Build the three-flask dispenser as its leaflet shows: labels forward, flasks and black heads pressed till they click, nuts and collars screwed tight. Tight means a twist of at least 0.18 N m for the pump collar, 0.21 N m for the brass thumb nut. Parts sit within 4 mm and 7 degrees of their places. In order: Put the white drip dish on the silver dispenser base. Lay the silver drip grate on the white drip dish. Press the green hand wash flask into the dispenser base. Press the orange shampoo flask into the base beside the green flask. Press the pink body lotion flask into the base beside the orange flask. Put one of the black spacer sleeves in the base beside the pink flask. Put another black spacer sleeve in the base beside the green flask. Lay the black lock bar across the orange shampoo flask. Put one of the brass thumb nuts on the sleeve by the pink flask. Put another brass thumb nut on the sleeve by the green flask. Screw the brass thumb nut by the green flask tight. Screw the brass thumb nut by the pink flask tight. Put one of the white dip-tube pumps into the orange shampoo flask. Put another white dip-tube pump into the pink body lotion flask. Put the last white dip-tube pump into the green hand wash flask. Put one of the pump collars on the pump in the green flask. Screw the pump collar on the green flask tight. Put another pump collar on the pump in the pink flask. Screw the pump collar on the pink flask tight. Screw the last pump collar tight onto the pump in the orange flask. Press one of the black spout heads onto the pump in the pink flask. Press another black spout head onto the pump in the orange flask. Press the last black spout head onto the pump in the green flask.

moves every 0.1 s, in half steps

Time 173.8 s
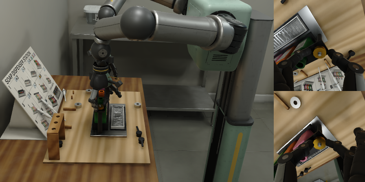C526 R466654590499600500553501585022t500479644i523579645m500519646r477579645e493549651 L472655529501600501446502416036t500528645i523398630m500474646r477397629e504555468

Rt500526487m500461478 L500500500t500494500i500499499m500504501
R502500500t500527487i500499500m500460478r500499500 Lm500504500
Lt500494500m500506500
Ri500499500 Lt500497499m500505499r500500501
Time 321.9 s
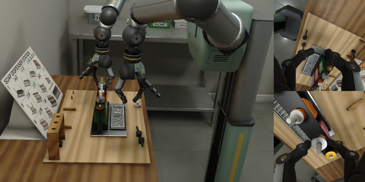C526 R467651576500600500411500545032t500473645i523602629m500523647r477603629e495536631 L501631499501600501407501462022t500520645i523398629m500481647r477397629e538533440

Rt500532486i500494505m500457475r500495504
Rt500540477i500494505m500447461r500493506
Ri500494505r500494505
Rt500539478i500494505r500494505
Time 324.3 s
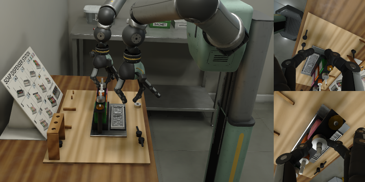C526 R467652576500600500576500565027t500477644i523584643m500521646r477582644e491550640 L501631499501600501407501462022t500520645i523398629m500481647r477397629e538533440

R502496502500566500500
R500496502498564500500
R500496502500554500500
R502496500500536502500
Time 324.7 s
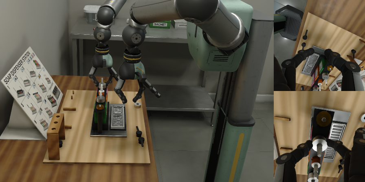C526 R466652577500600500597500525026t500478644i523584643m500521646r477582644e491553641 L501631499501600501407501462022t500520645i523398629m500481647r477397629e538533440

R503496496498520502500
R503498494498512500500t500536480m500447460r500499500
hold
R503500492500502500500t500534482m500447461r500498501
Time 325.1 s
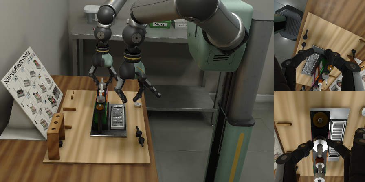C526 R466652577499600500599501514025t500480643i523584643m500522646r477581644e491553641 L501631500501600501407501462022t500520645i523398629m500481647r477397629e538533440

Rr500497501
hold
hold
Rt500518493i500502499m500468485
Rt500499500i500501500m500499500r500502500
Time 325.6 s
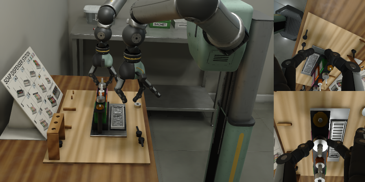C526 R466652577498600500599501514026t500479643i523584643m500523647r477578645e491553641 L501631500501600501407501462022t500520645i523398629m500481647r477397629e538533440

Rm500499500
Rm500499500r500501500
R505500497t500499500i500499500m500498499
Ri500501500m500499499r500501499
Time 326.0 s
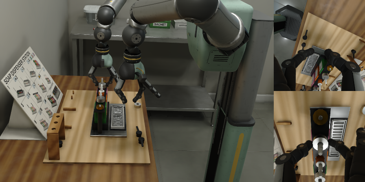C526 R466652576499600500599501514031t500477643i523584643m500526647r477580645e491554641 L501631499501600501407501462022t500520645i523398629m500481647r477397629e538533440

Rt500494500i500503498m500503499r500505497
Rt500492501i500511493m500504499r500512493
Rt500492502i500512492r500514492
Rt500496501i500510493r500513491
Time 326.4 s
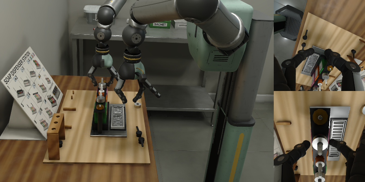C526 R466652576499600500599501514042t500470644i523594636m500529646r477592637e491554641 L501631499501600501407501462022t500520645i523398629m500481647r477397629e538533440

Rt500499501i500506495r500510492
Ri500505496r500508493
Rm500499500
Ri500504497
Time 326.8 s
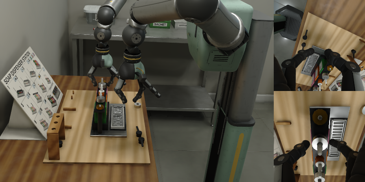C526 R467652576499600500599501514042t500469645i523599632m500529646r477601630e491554641 L501631499501600501407501462022t500520645i523398629m500481647r477397629e538533440

Ri500504496r500502499
R502492502i500503497 Lt500503500m500497500
R502482502i500504497e503482494 Lt500507500m500493500
R503466505i500503498e509458495 L504498503t500510500m500490500
